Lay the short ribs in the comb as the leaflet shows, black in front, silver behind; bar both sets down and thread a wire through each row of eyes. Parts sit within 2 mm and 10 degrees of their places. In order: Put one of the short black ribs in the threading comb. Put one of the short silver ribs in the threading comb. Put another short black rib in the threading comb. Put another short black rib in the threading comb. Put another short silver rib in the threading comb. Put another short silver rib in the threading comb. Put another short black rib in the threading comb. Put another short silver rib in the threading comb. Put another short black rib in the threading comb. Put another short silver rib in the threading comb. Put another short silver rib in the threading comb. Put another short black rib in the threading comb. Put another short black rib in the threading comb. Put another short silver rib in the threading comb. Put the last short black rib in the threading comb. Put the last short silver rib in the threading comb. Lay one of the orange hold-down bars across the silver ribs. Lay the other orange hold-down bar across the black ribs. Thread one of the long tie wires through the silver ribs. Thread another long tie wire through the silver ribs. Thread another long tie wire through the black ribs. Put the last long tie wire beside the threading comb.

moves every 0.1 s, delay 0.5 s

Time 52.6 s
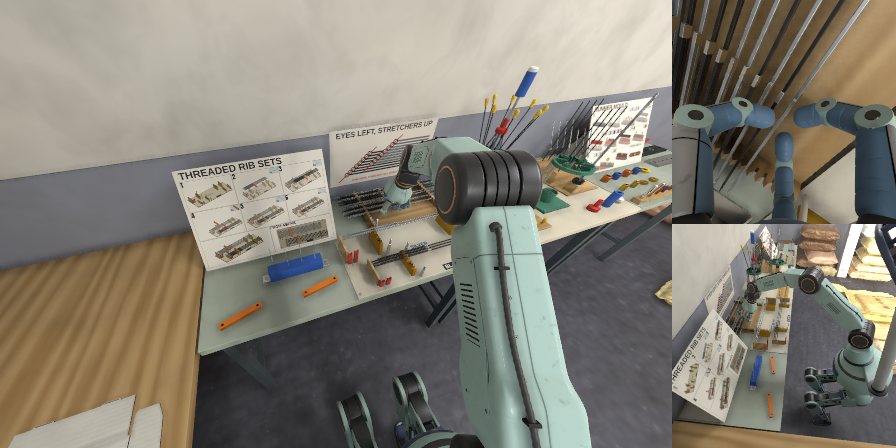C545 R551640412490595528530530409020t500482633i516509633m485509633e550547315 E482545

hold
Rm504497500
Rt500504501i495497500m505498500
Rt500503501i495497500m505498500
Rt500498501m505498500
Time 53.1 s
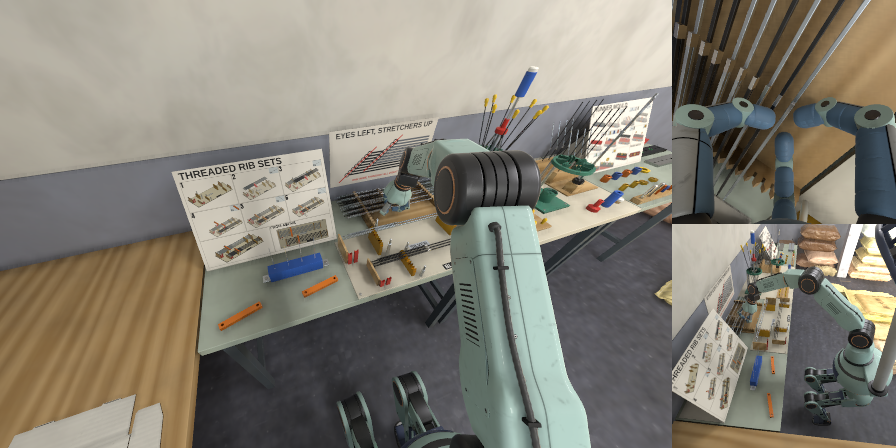C545 R551641412490595529530531409019t500483632i516509633m485509633e550548315 E482545

Rt500498500i495496499m504497500
Ri495496499m504496500
Rt500502499i498498497m501498498
Rt500504498i496497495m504497495
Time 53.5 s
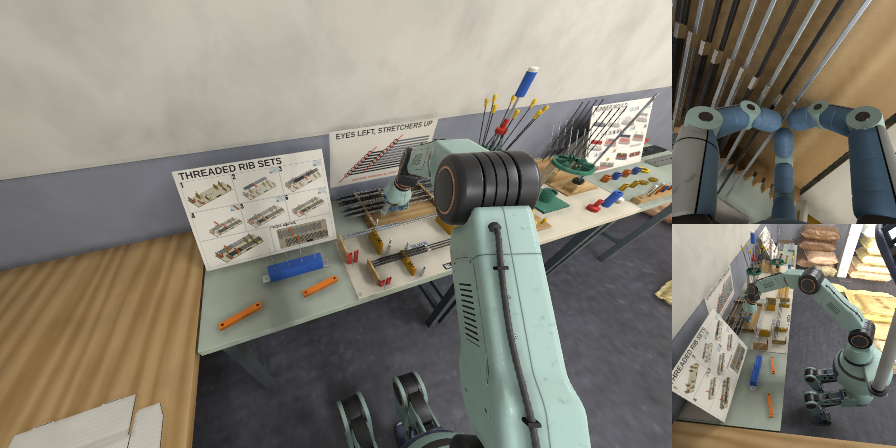C545 R551641412490595529530531409007t500489632i510506633m490506633e550548315 E482545

R500498501t500505498m504497495
R500492501
R500484500
R500476500
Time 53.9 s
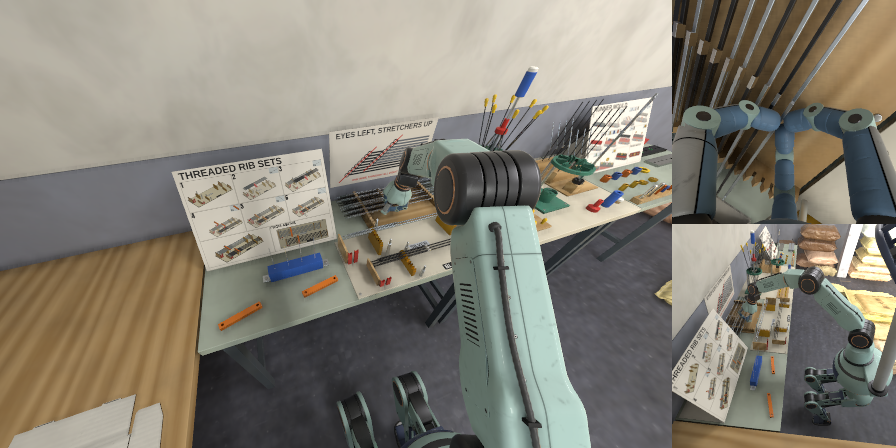C545 R551641412490595529530530409003t500487632i507505634m493504634e550548315 E482545

R502469495
R505463486
R507463475499500500500
R507467464498500499500
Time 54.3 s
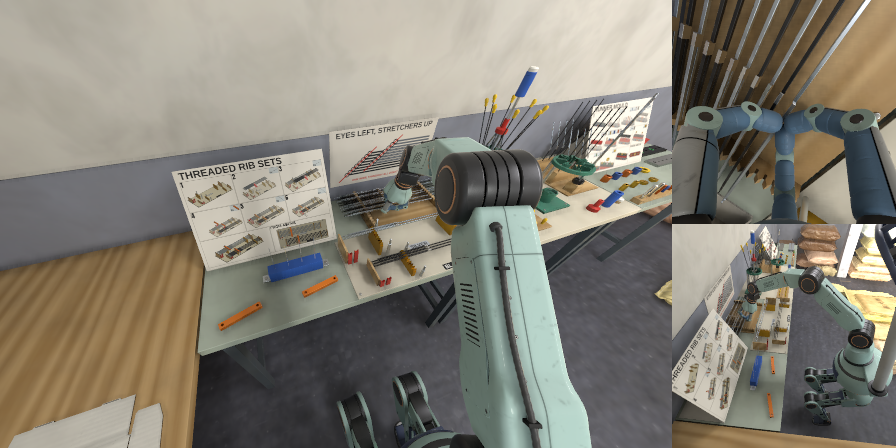C545 R551639412490595529530530409002t500490631i506505632m493505632e550547314 E482545

R502478456495500498500
R495491452493500498500
R489503453494500498500
R486511456496500499500
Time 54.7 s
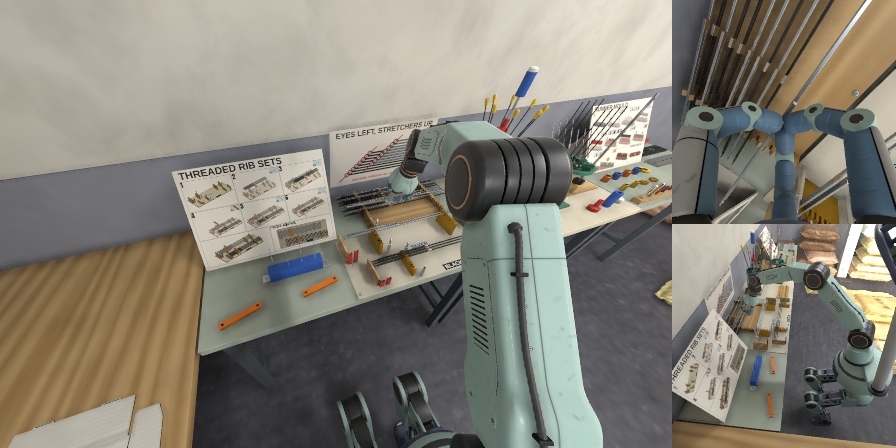C545 R552625408491595529530530409002t500490631i506505632m493505632e551541309 E482545

R488511468
R495506485
hold
hold
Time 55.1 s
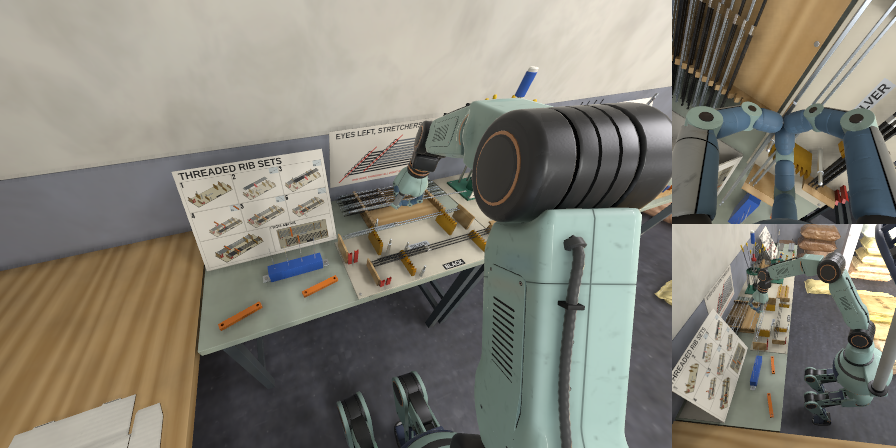C545 R552618389493597523530524408002t500490631i506505632m493505632e549527296 E482545

hold
R499511501
R498521502
R499523502499500502500
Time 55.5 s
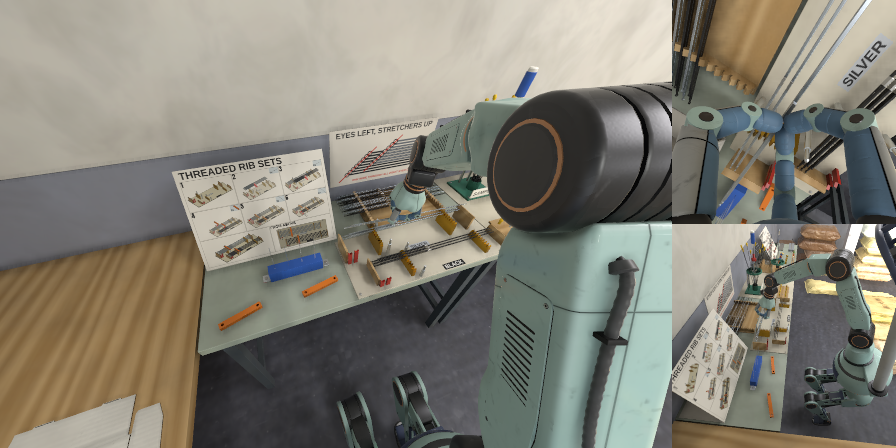C545 R548621378493598521530522407002t500490631i506505632m493505632e547522287 E482545

R500518500499500503500
R501514498499500504500
R501510499499500505500
R501506500499500504500
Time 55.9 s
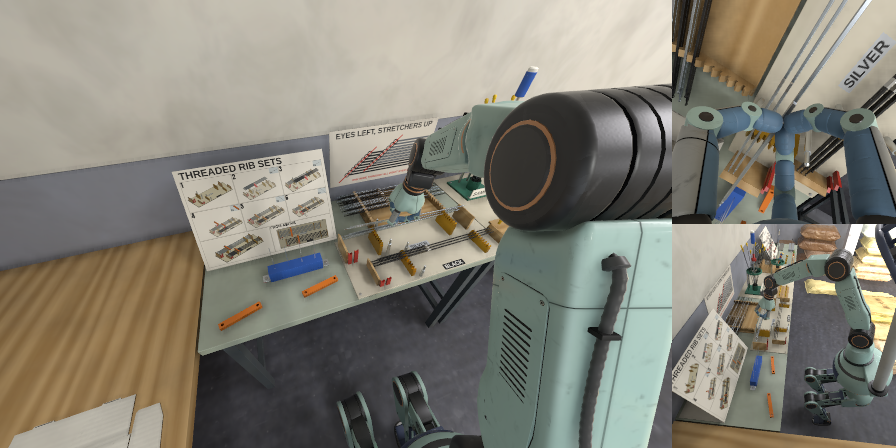C545 R548625378493598521530522407002t500490631i506505632m493505632e547522289 E482545

hold
hold
hold
Rt500501500i497497498m502498498
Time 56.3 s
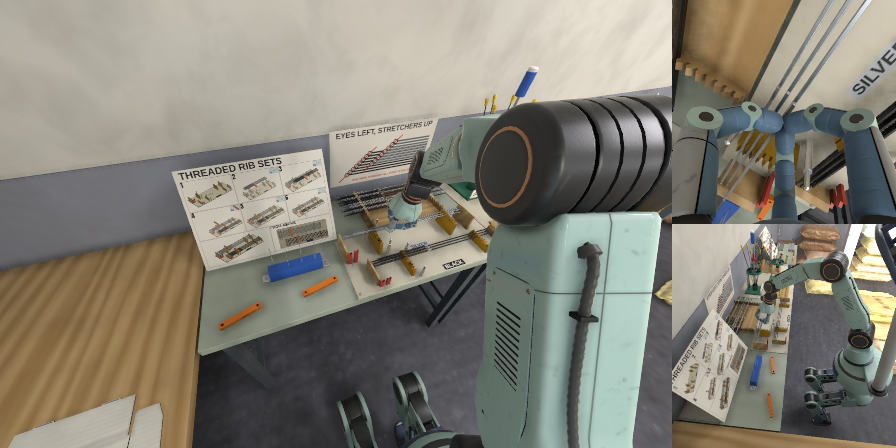C545 R548632378488597519529522407002t500490631i506505632m494505632e548525293 E482545

Rt500498500i502500499m498500499
Rt500494501i507503500m493503500
Rt500493501i509504500m491504500
Ri509505502m491504501
Rm495502501
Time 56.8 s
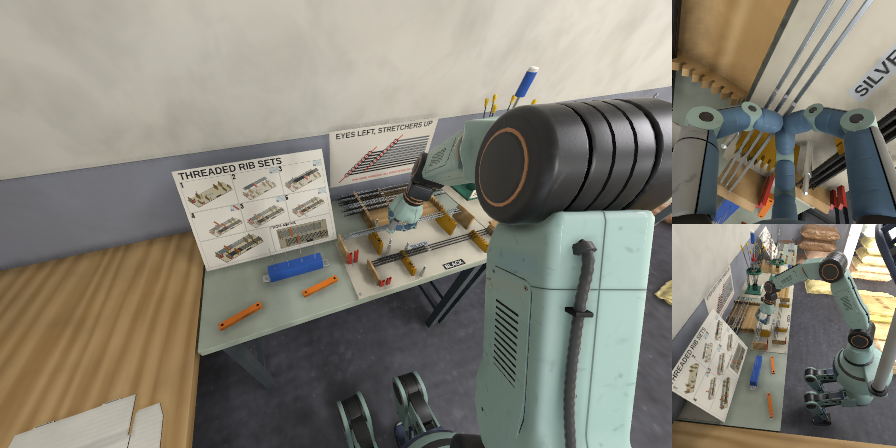C545 R548633378486597518529522407001t500490631i506505632m494505632e548526294 E482545

Ri502501500m499501500
hold
R501495497i499499500
R503486492
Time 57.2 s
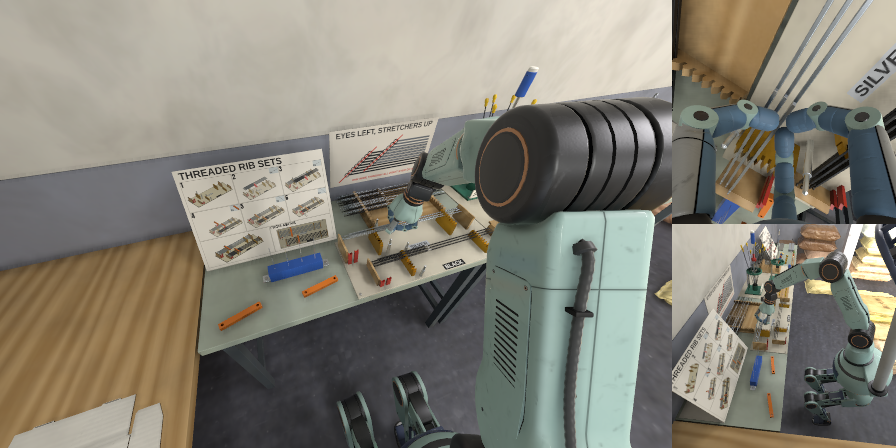C545 R548633378486597518529522407011t500485632i511507631m489507632e548526294 E482545

R502481499
R498483517501500500500
R497492534502500499500
R500504542503500498500
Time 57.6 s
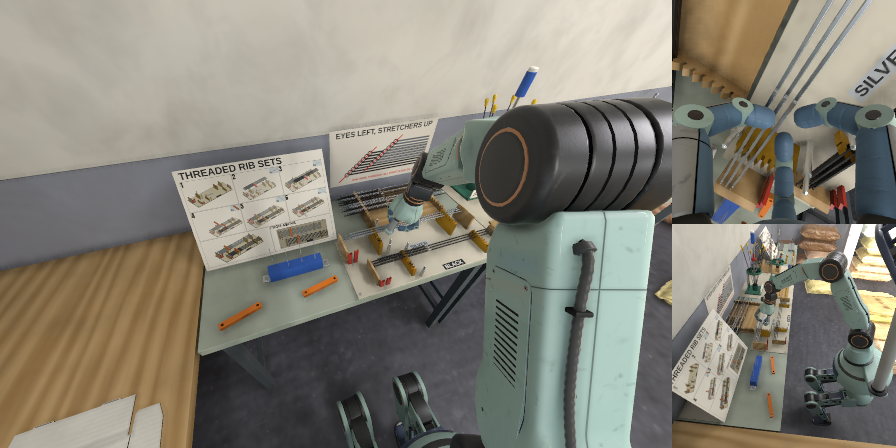C545 R548633378486597518529522407020t500482632i516509632m485509632e548526294 E482545

R502511546504500498500
R503514547504500499500
R503514546505500499500
R503514547505501498500
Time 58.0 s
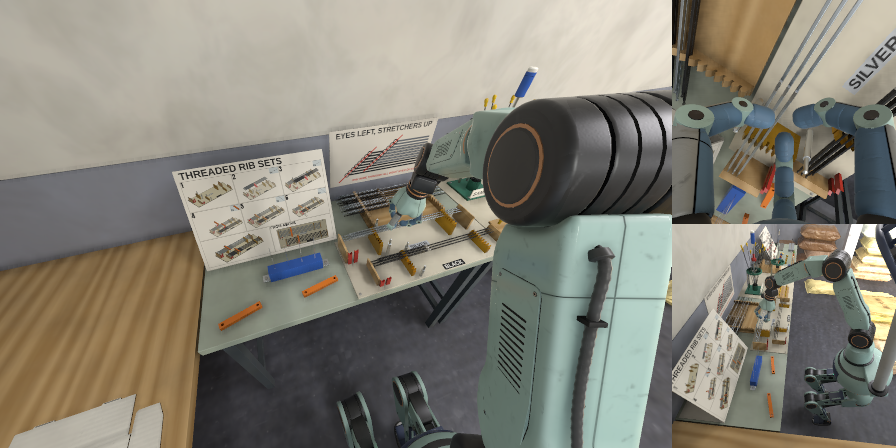C545 R548626380486597519528523407019t500482632i515509633m485509632e548525292 E482545

R502516538505501498500
R501522522
R501522509
R500518503
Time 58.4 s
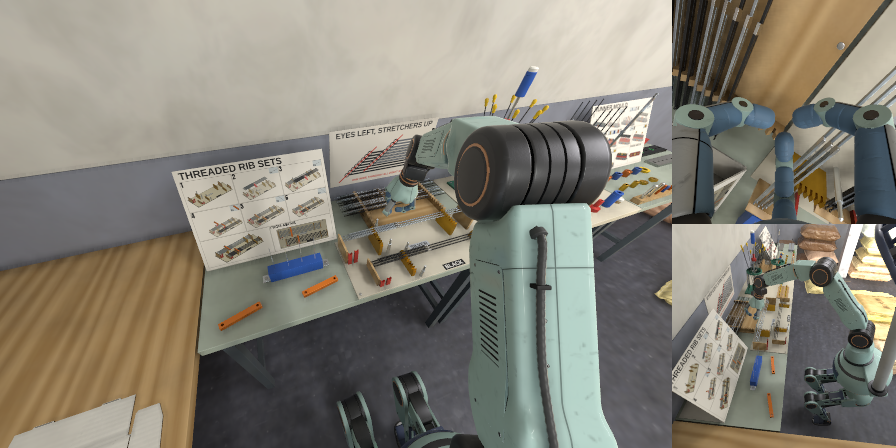C545 R549629399488597523529525408019t500482632i515509633m485509632e549535305 E482545

R500511501
hold
hold
Rt500500501
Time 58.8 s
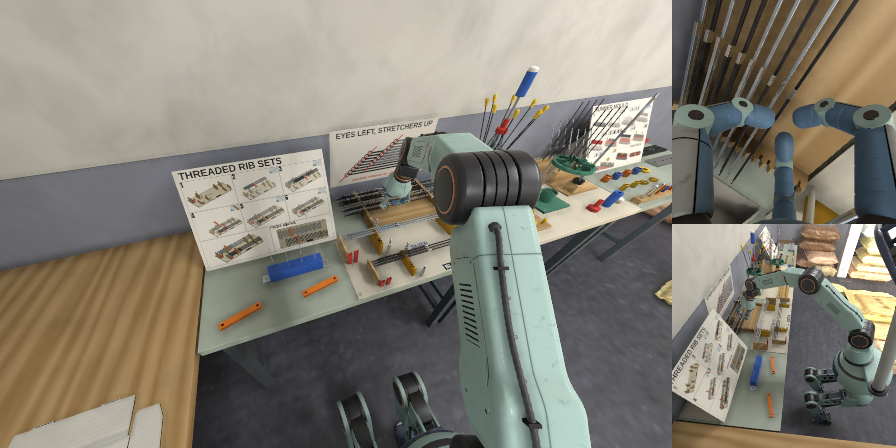C545 R550636414491596528529529409019t500482632i515509633m485509632e550548315 E482545

hold
Rt500503501i496498500m504498500
Rt500504501
Ri495497500m504497500
